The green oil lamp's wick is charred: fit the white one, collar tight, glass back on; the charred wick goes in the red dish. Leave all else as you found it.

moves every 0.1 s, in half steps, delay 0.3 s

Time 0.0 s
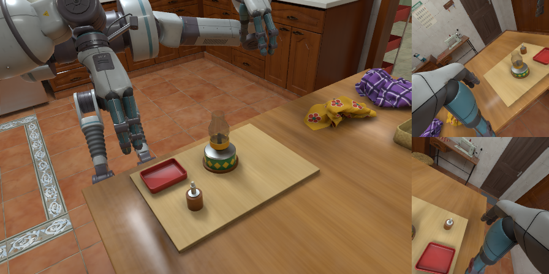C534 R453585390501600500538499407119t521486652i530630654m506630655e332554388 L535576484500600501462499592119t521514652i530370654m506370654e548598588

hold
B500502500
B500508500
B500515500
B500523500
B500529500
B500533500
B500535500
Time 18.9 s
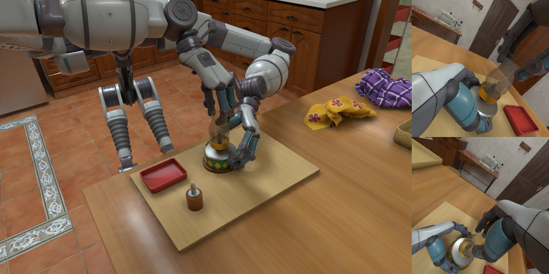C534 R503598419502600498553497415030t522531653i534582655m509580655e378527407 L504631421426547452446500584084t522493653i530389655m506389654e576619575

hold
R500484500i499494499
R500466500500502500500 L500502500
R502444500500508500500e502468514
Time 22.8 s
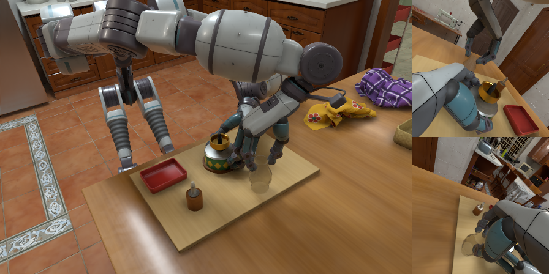C534 R527615391498600499401498487027t522533653i534582655m509580654e452546436 L504631421426547452446500584084t522493653i530389654m506389654e576619575

Rt500499500i500501500m500501500
R500502500i500501500m500501500
Rt500498500i500502500m500502500
R500486500t500495500i500506500m500507500
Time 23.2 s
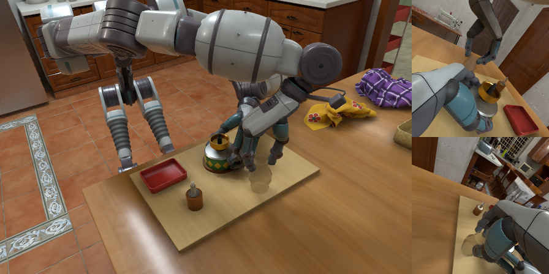C534 R527615391498600499401498487029t521532653i534583655m509581654e452546435 L504631421426547452446500584084t522493653i530389654m506389654e576619575

R500466500t500491500i500509500m500510501e505478511 Lt498483499m500508500
R500448500500504500500t500490500i500510500m500512501e507462523
R498446504500508500500t500498500i500503499m500504500e511458527
R491454511500524500500t500501500e514456534
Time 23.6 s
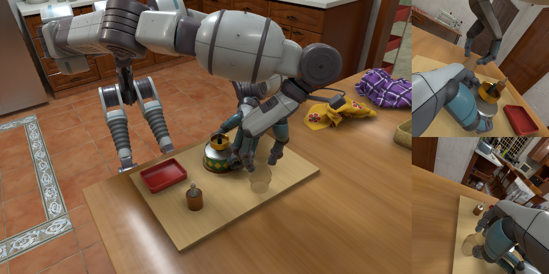C534 R527614391498600499401498487034t521530653i534585655m509584654e452546435 L504631421426547452446500584084t522493653i530389654m506389654e576619575

R481472522500544500500t500499500i500501500m500501500e520462539
R474482531500568500500t500494500i500506500m500506500e510466531
R470490537500588498500t500491500i500509500m500509500e497474508
R470496535502600500500e478486485
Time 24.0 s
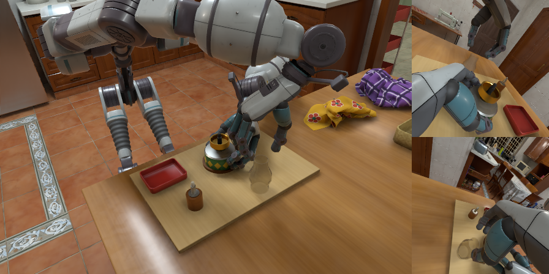C534 R526605391498600499400498491050t521522653i534593655m509593654e454538440 L504631421426547452446500584084t522493653i530389654m506389654e576619575

R470498531504600500500e451490452
R472500531504598500500e415490418
R470500531504596500500e381488402
R468498533504598500500e361490397
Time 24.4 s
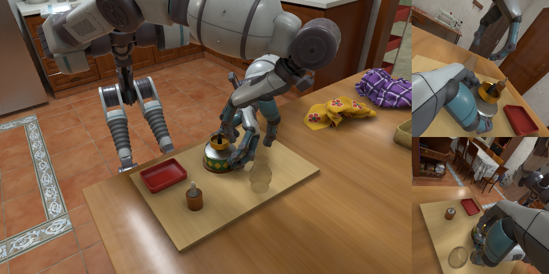C534 R520602399499600499413500549063t521516653i534600654m509600654e453531443 L504631421426547452446500584084t522493653i530389654m506388654e576619575

R468498535502600498500e345492399
R470494537502604498500e336478419
R470496537502604498500e333486430
R470494537502604496500e328498438
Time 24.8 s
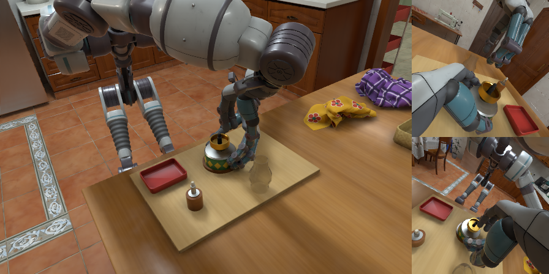C534 R515602405498600499462500592066t521515653i534601654m509601654e433528426 L504631421426547452446500584084t522493653i530389654m506389654e576619575

R470498537502604496500e334486459
R468502537502604496500e356448493
R472512535502590496500e392446508
R479526528500572496500e421470505
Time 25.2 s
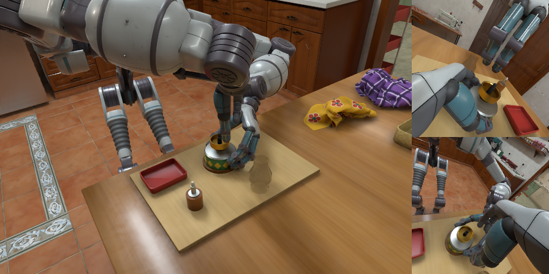C534 R509602411498600499523501597066t521515653i534601654m509601654e401525412 L504631421426547452446500584084t522493653i530389654m506388654e576619575

R490538515500544496500e453506492
R495542505500522498500e476526485
R500530502500508498500e490528485
hold
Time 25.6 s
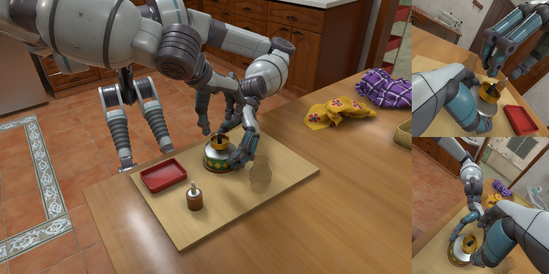C534 R503605419499600500582501558066t521515653i534601654m509601654e379516412 L504631421426547452446500584084t522493653i530389654m506388655e576619575

R502502500
hold
R500502500
R500506500t500504500i500497500m500497500
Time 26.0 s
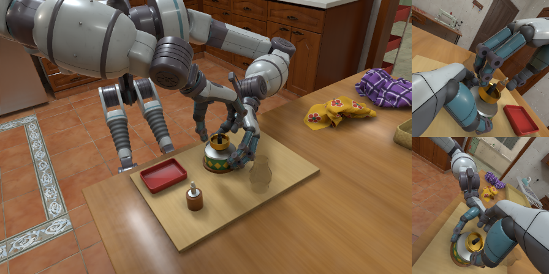C534 R503610419500600500587500549066t521515653i534601654m509601654e376519410 L504631421426547452446500584084t522493653i530389654m506389654e576619575

R502518500t500505500i499499500m500499500
R502532500t501510499i499496500m500497499
R504538500t500501500i500498500m500498500
R502532500t500503500i500498500
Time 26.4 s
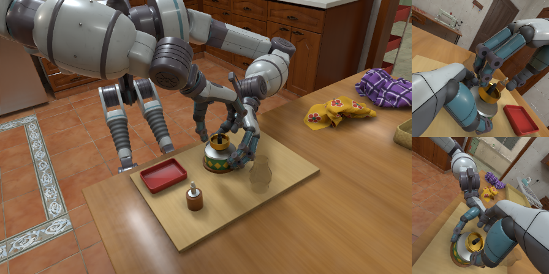C534 R503611419500600500587500549065t521515653i534601654m509601654e376520410 L504631421426547452446500584084t522493653i530389654m506389654e576619575

Rt500496500
Rt500498500
R500500500t500499500m500499500
Rt500504500i500496500m500496500
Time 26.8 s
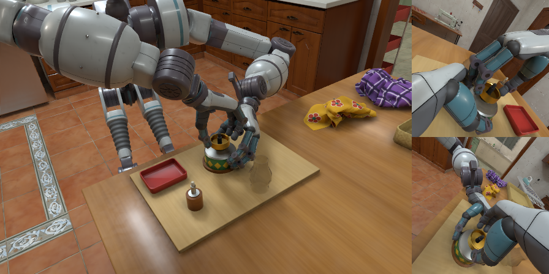C534 R503617419500600500587500549056t522521653i534598654m509598654e378523409 L504631421426547452446500584084t522493653i530389654m506389654e576619575

Rm500495500
Rt500504500i500495500m500495500
Rt500499500i500496500m500495500
Ri500496500m500500501
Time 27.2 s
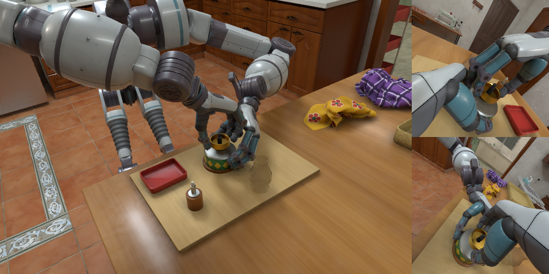C534 R503618419500600500587500549054t522521653i533596654m509595654e378523409 L504631421426547452446500584084t522493653i530389654m506389654e576619575

Rt500502500i500499500m500499500
Rt500510499i500497500m500496499
Rt501517498i499494499m500493498
Rt501518497i499492498m499492497
Rt501518497i499490498m499490497
hold
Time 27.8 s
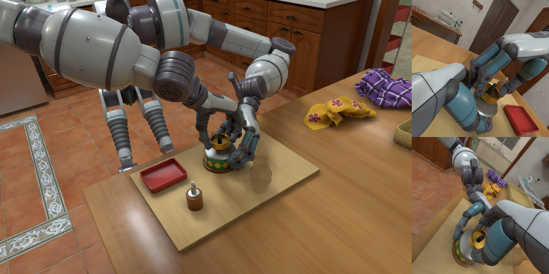C534 R503618419500600500587500549049t522523653i534592655m509592655e378523409 L504631421426547452446500584084t522493653i530389654m506389654e576619575

Rm500491498
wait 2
R500500500502478500500
R500500500500454500500
R500500498500422500500
R502500498500398500500
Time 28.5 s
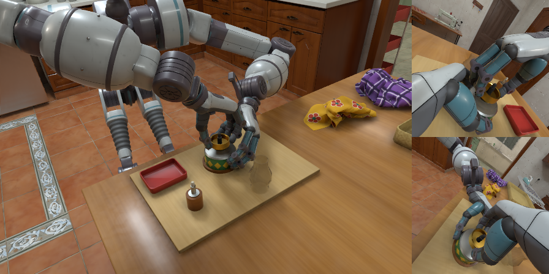C534 R503618419500600500587500550047t522524653i534591654m509591654e378523409 L504631421426547452446500584084t522493653i530389654m506389654e576619575

R502500498502382500500e599576493
R502500500500380502500
R502500500500380502500
R500500500498380502500
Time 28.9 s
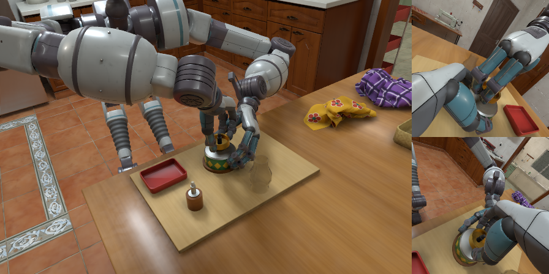C534 R503618419500600500545500589047t521524653i534591654m509591654e385538404 L504631421426547452446500584084t522493653i530389654m506389654e576619575

R500502500498380502500
R500500500498380502500e598494540
R500500500498380504500
R500500500496380502500
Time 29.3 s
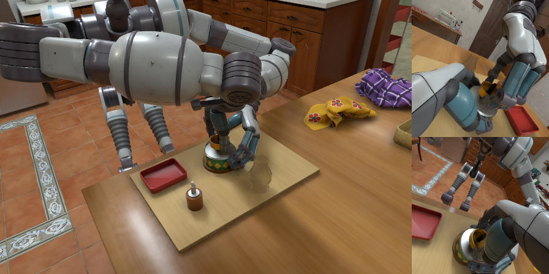C534 R503618419502600500464500593047t521524653i534591654m509591654e406547406 L504631421426547452446500584084t522493653i530389655m506389654e576619575

R500502500496380502500 Lt499483500i498512501m501508500
R500500500496380502500
R500500500496380500500e501458512
R500500500496380498500e488416521
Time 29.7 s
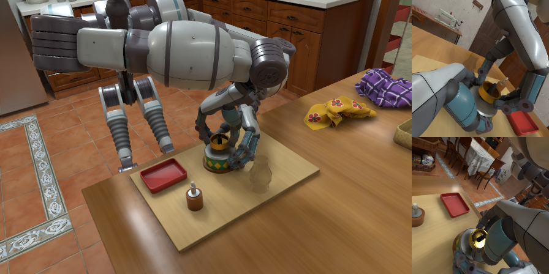C534 R503618419501600501407501536047t521524653i534591654m509591654e421546413 L504631421426547452446500584084t522493653i530389655m506389654e576619575

R500500500496382498500e470410517
R500500500498382500500
R498500498500382500500
R498500498500380498500e409486467
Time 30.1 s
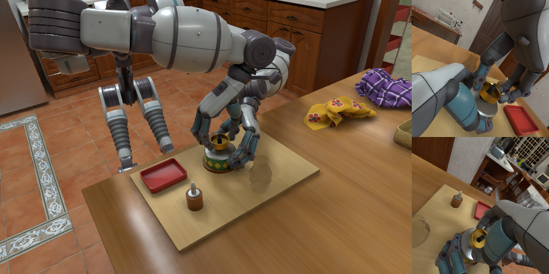C534 R503618419500600500411501455047t521524653i534591654m509591654e422537416 L504631421426547452446500584084t522493653i529389655m507389655e576619575

R498500500500380496500
R498500500500382496500
R498500500500382496500
R498500500502382496500e371518467
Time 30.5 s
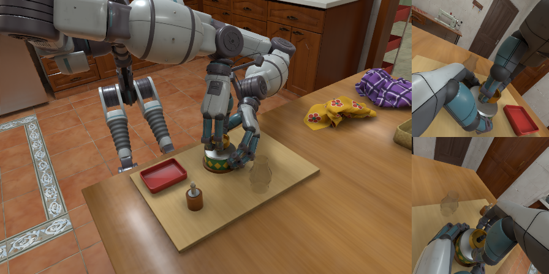C534 R503618419499600500463500407047t521523653i534591654m509591654e410528414 L504631421426547452446500584084t522493653i529389655m507389655e576619575

R498500500502390496500
R498500500502398496500m500492498
R498500498502426496500t501508499i499496499m500496499
R498500498502462496500t500499500i500499500m500499500
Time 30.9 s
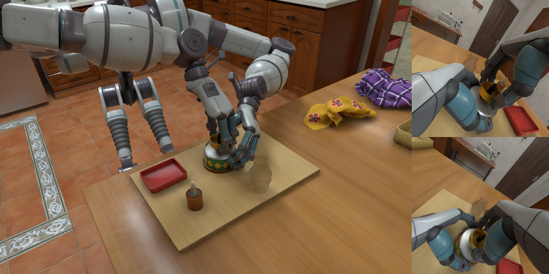C534 R503618419499600500553500415047t521524653i534591654m509591654e387530407 L504631421426547452446501584084t522493653i529389655m507389655e576619575

R500500500502492498500i500501500m500501500
R500500500504504498500t499499500
R500500500504512500500t499499500m500501500
R498500500502522500500t500498500i500501500m500501500e514490504
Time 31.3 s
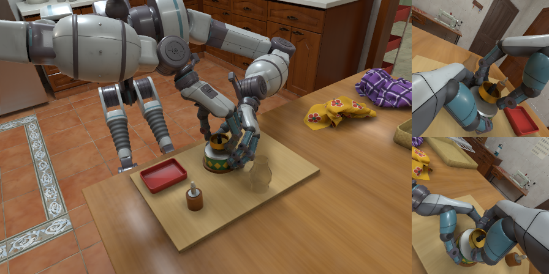C534 R503618419500600499584499445049t522523653i534592654m509592655e373535403 L504631421426547452446501584084t522493653i529389655m507389655e576619575

R500500500500548500500t500496500i500504500m500504500
R500502500500578500500i500504500m500505500e571472516
R504500500500600502500i499504500m500503500
R504500500500612502500t500499500i500501500
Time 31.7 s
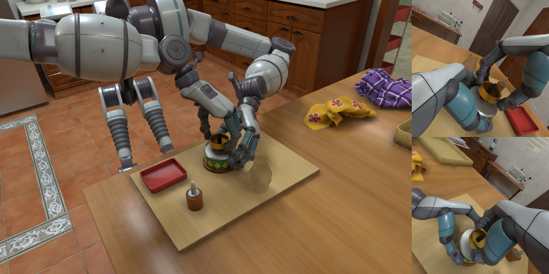C534 R503618419500600501577500436052t521521653i534594654m509594655e373535404 L504631421426547452446500584084t522493653i529389655m507389655e576619575

R504500500498618504500e625482533
R502502500498620504500
R502500500498618504500e617504536
R502502500500618504500
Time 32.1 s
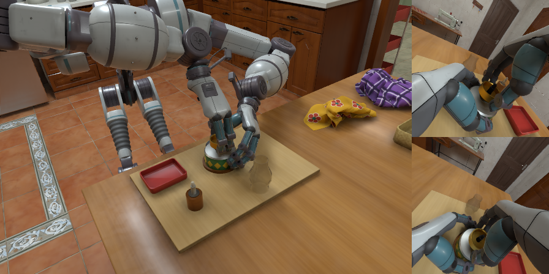C534 R503618419502600501518501402059t521518653i534598654m509597655e390530407 L504631421426547452446500584084t522493653i529389655m507389655e576619575

R500500500500616504500e590504537
R500500500502616504500t500501500e577506533
R502498500500614504500e557540513
R502500500502616502500e534586486
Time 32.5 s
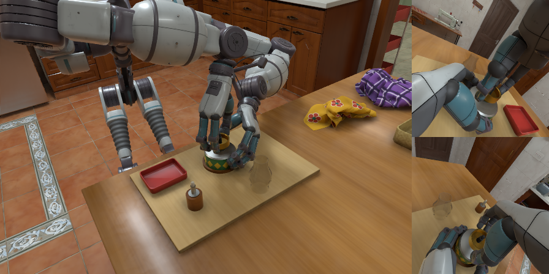C534 R503618419502600500440501420059t521518653i534598654m509597655e411531413 L504631421426547452446500584084t522493653i529389655m507389655e576619575

R500504498502618502500
R500502496502618502500
R502500500502618502500 Li500511500m500507499
R502500500502618502500
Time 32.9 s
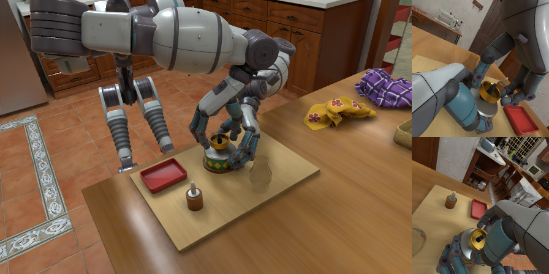C534 R503617420501600499403501477058t521519653i534598654m509597655e422539416 L504631421426547452446500584084t522493653i529389655m507389655e576619575

R500500498502618500500
R498500498502618500500e429510468 Le500500500
R498500498504620498500
R500498498504620498500e397490466
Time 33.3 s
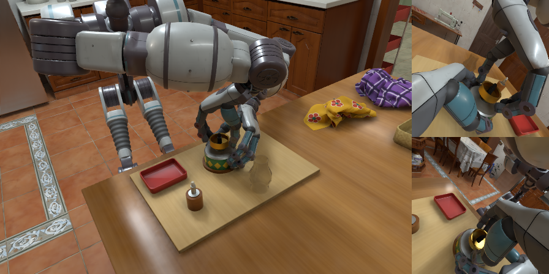C534 R503618419499600498423501563058t521519653i534598654m509597655e421548412 L504631421426547452446500584084t522493653i530389655m507389655e576619575

R500498498502620498500
R500496498502618498500
R500498498502618496500
R500498498502618496500e393432502
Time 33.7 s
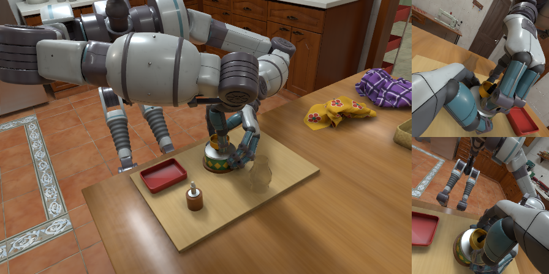C534 R503618419498600499494501600058t521519653i534598654m509597655e405548406 L504631421426547452446500584084t522493653i530389655m507389654e576619575

R500496500500608496500
R500496500500580496500
R500496500501548494500
R500500498500522496500
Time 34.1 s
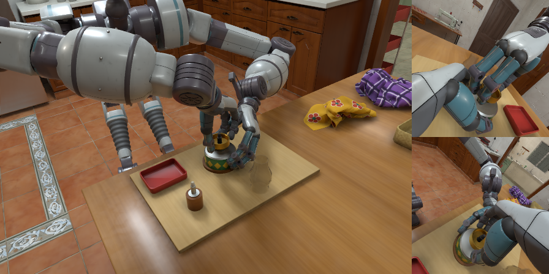C534 R503618419497600500568502573058t521519653i534598654m509597655e384538403 L504631421426547452446500584084t522493653i530389655m507389654e576618575

hold
hold
Rt500503500i500497500m500497500
Rt500505500i500495500m500495500
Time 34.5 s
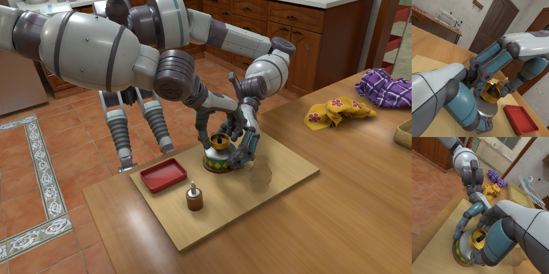C534 R503617419499600500587500549058t521519653i534598654m509597655e377526407 L504631421426547452446500584084t522493653i530389655m507389654e576619575

Rm500495500
Rt500504500i500495500m500495500
Rt500499500i500495500m500495500
Ri499500500m500499500
Rt500506499i499499500m500497499
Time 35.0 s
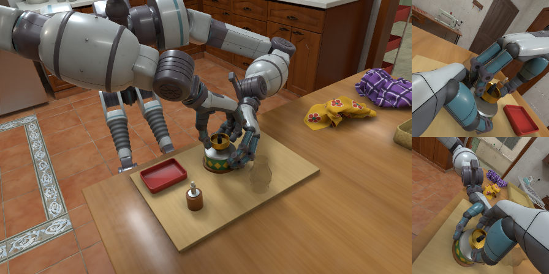C534 R503618419500600500587500549052t522522653i534594654m509594655e377526407 L504631421426547452446500584084t522493653i530389655m507389654e576619575

Rt501514498i499496499m500495498
Rt501519497i499492499m500492498
Rm500492498
Rt501518497i500491499m500490498
hold
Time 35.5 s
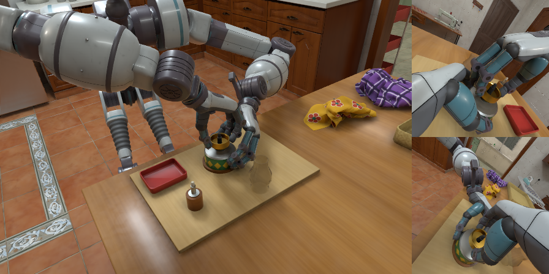C534 R503618419500600500587500549047t522524653i533592654m509591655e377526407 L504631421426547452446500584084t522493653i530389655m507389654e576619575

hold
Rm500491497
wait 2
R500500500500484500500
R500500500500460500500
R500502498500428500500
R502502500500402500500
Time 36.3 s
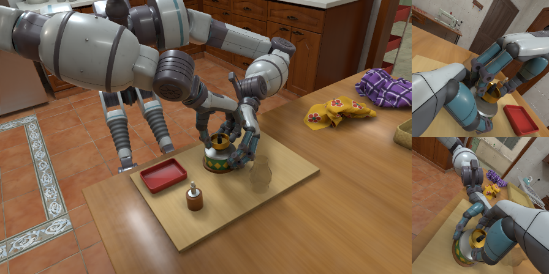C534 R503618419500600500587500550046t522524653i534591655m509591655e377526407 L504631421426547452446500584084t522493653i530389655m507389654e576619575

R502502500500386502500
R502502500500380502500e620556508
R502502500500380502500
R500502500500380502500
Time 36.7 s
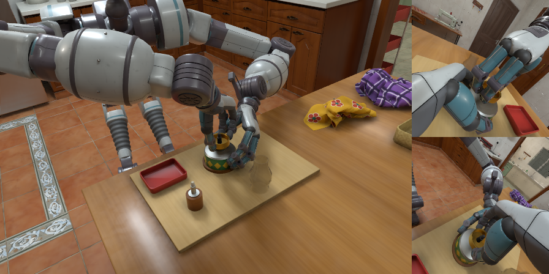C534 R503617419501600500549500587046t521524653i534591655m509591655e383540403 L504631421426547452446500584084t522493653i530389655m507389654e576619575

R500502500498380502500e609508535
R500502502498380502500
R500502502496380504500
R498502500496380502500e563482531
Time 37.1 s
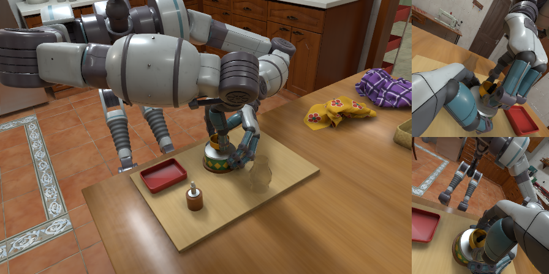C534 R503617419501600501468500595046t521524653i534591655m509591655e405550405 L504631421426547452446500584084t522493653i530389655m507389654e576619575

R498502500496380502500
R498502500496382502500e520462520
R498502500496382500500e508438521
R498500500496380500500e488420519
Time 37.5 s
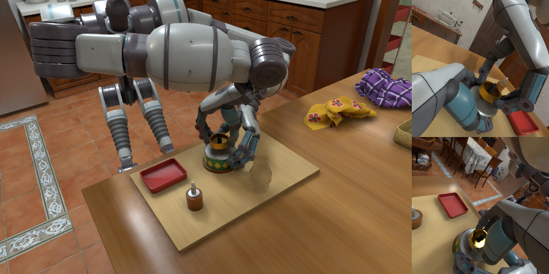C534 R503617419501600501408501540046t521524653i534591655m509591654e420549412 L504631421426547452446500584084t522493653i530389655m507389654e576619575

R498500498496380500500
R498500498498380500500e452446496
R498502498498380498500
R498500498498380498500e415480472
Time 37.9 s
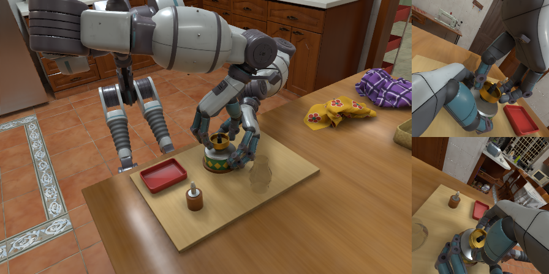C534 R503617419500600500409500459046t522524653i534591655m509590654e422538416 L504631421426547452446500584084t522493653i530389655m507389654e576619575

R498500498498380496500
R498502498500380496500
R498500500500380496500
R498500500500380498500e371516467
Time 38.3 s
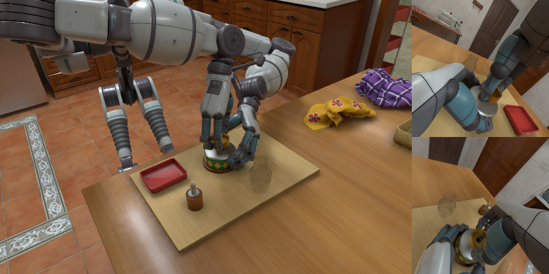C534 R503617419500600500459500409046t522524653i534590655m509590654e410530413 L504631421426547452446500584084t523493653i530389655m507389654e576619575

R498500500500386496500
R498500500502392496500
R498500498502416496500t501510498i499495499m500495499e415528484
R498500498502454496500t500501500i500499500m500499500
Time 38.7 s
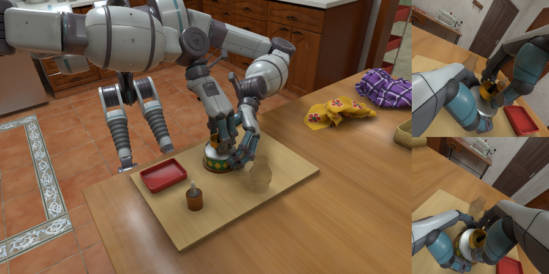C534 R503617419499600500548500412046t522524653i534591655m509590654e388532406 L504631421426547452446500584084t522493653i530389655m507389654e576619575

Rt499499500i500501500m500501500
R500500502502502498500
R500500502500510498500t499499500i500501500m500501500
R500500500500518498500m500501500
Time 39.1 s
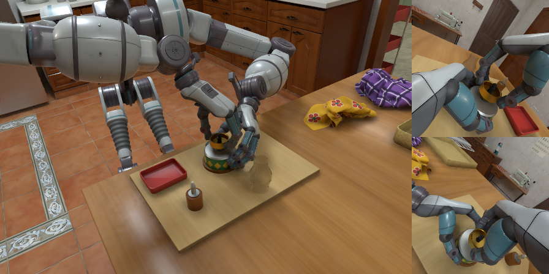C534 R503617419499600500583500444048t523523653i535592655m509591655e372537403 L504631421426547452446500584084t523493653i530389655m507389654e576619575

R500502500500540500500t500495500i500504500m500504500
R500502502500572502500t499496500i499506500m500506500e567472514
R502500502500596502500m500504500
R504498502500610502500t499500500i499502500e616470527
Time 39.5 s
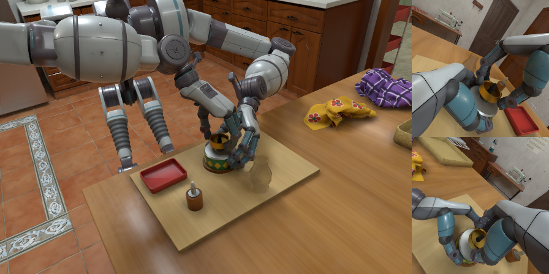C534 R503617419501600500578500437051t522521654i535593655m509593655e373537403 L504631421426547452446500584084t522493653i530389655m507389654e576619575

R502502500500616502500
R502500500498618504500i500499500
R502500500498618504500e617504534
R502500502500618504500e607508535
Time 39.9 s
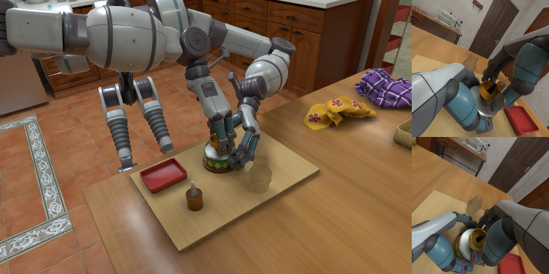C534 R503617419501600501522501402059t521518654i534598655m509597655e388532406 L504631421426547452446500584084t522493653i530389655m507389654e576619575

R502502502500618504500e598490544
R502502500500618504500e582498538
R502498500500618504500
R500500500502618504500e537570494
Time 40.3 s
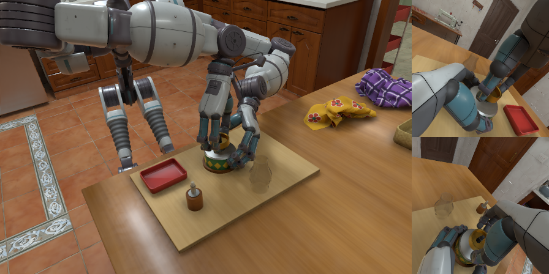C534 R503617419502600500443502418059t521519654i534598655m509597655e410533412 L504631421426547452446500584084t523493653i530389655m507389654e576619575

R500502498502618502500e520584482
R500504498502618502500
R500500498502618502500
R500500500502618502500
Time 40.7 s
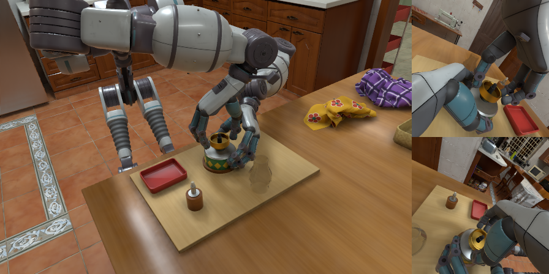C534 R503617420501600499403501475059t521519654i534598655m509597655e422537416 L504631421426547452446500584084t522493653i530389655m507389654e576619575

R500500498502620500500e451518474
R500500498502620500500
R500498498502618498500
R500498498502618498500e397492466
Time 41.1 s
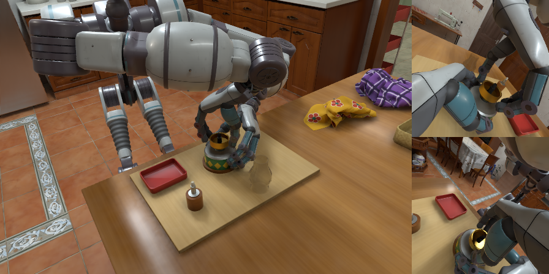C534 R503617419499600498421501562059t521519654i534598655m509597655e421548412 L504631421426547452446500584084t523493653i530389655m507389654e576619575

R500498498502618498500
R500498498502620498500
R500498500502620496500e381454486
R500498500502618496500
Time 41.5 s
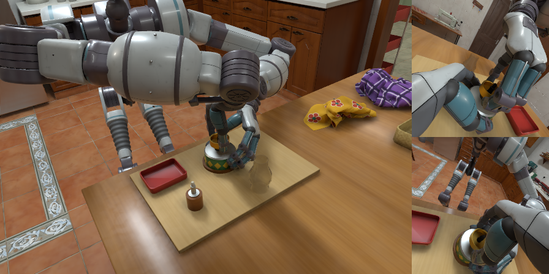C534 R503617419499600498481502598059t521519654i534598655m509597655e406548406 L504631421426547452446500584084t523493653i530389655m507389654e576619575

R500496500503608494500
R500498500501582494500
R500498498500552496500
R500498498500524498500
